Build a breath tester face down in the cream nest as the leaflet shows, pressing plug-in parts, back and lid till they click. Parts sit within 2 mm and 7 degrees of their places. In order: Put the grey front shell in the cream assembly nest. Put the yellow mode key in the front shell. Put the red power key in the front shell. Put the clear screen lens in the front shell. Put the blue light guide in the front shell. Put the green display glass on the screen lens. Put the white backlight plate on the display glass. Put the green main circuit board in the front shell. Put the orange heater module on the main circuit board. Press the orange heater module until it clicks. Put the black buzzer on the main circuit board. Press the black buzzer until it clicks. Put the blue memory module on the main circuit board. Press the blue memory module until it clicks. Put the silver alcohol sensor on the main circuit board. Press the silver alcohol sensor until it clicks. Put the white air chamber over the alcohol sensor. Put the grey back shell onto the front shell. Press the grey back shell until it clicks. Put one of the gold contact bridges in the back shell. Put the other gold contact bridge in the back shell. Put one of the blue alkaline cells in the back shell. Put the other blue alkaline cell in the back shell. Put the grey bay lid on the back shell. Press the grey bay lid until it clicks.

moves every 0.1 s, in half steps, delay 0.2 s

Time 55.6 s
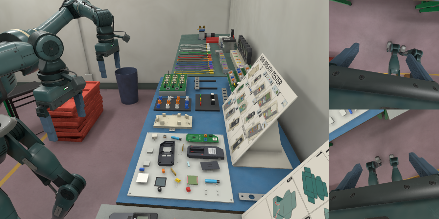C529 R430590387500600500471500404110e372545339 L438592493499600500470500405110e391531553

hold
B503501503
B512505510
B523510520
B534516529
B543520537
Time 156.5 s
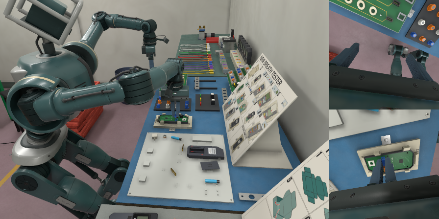C529 R503635471500600500400500509007e476569401 L477612556499600500507500400110e410553591

hold
hold
hold
R499504499
R499508499
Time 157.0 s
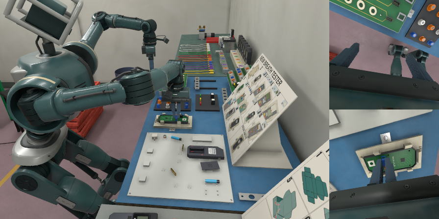C529 R504637472499600499401500512007e477570403 L477612556499600500507500400110e410553591

R501508499
R501506499
R500506500
hold
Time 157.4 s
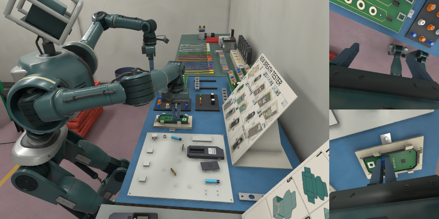C529 R504638472500600499401500511007e477571402 L477612556499600500507500400110e410553591

R500502500
hold
hold
R500502500500500500506
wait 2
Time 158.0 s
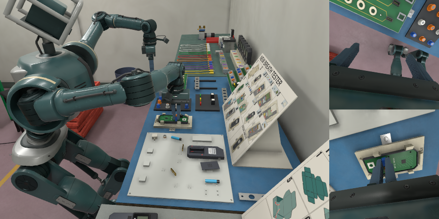C529 R504639472500600499401500511007e477571402 L477612556499600500507500400110e410553591

hold
R500496500
R500492500
R500490500
R500488500
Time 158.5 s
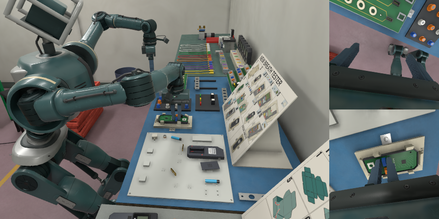C529 R504639472500600499401500511013e477571402 L477612556499600500507500400110e410553591

R500490500
R500494500
hold
hold
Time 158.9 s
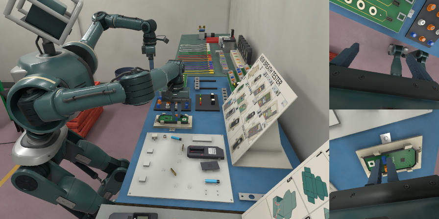C529 R504636472500600499401500511013e477570402 L477612556499600500507500400110e410553591

hold
R500500500500500500487
hold
hold
hold
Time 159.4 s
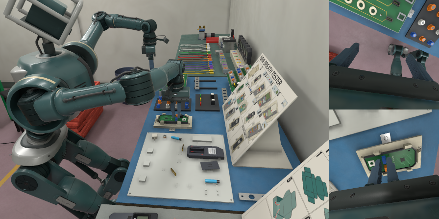C529 R504636472500600499401500511010e477570402 L477612556499600500507500400110e410553591

R500506500
R500518500
R500528500
R500534500
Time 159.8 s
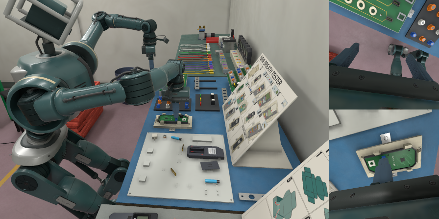C529 R504636472500600500401500511000e477570402 L477612556499600500507500400110e410553591

R500544500
R500550500
R500552500500500503500
hold
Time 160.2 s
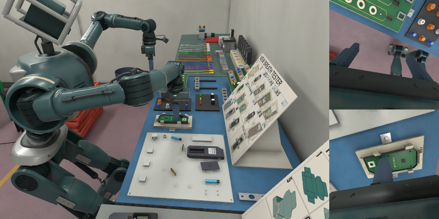C529 R504638472501600500401501512000e477571402 L476612555500600500507500400110e410553591

R504504501499500501510
R504504501499500501505
hold
hold
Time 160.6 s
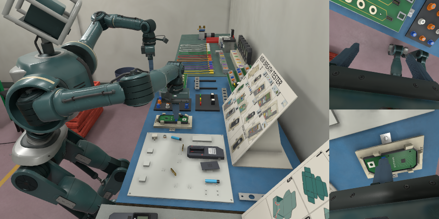C529 R504638472500600500401500512000e477571403 L477612556499600500507500400110e410553591

hold
R501498499
R500490497
R497484492
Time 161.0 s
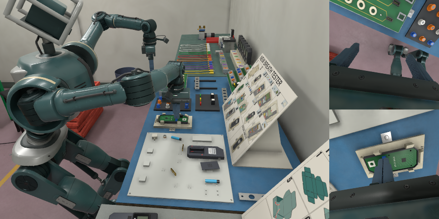C529 R504638472500600500401500512000e477571403 L477612556499600500507500400110e410553591

R494482486501500501500
hold
hold
R500500500
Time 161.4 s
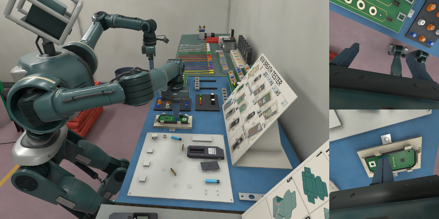C529 R504635471500600500401500512000e476570400 L477612556499600500507500400110e410553591

hold
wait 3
R501502501
hold
hold
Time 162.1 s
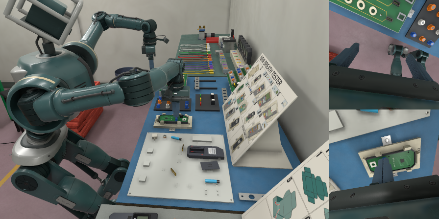C529 R504634470500600500401500512000e476570400 L477612556499600500507500400110e410553591

hold
R493496484500500500522
R483492469
R476492450
R469496438
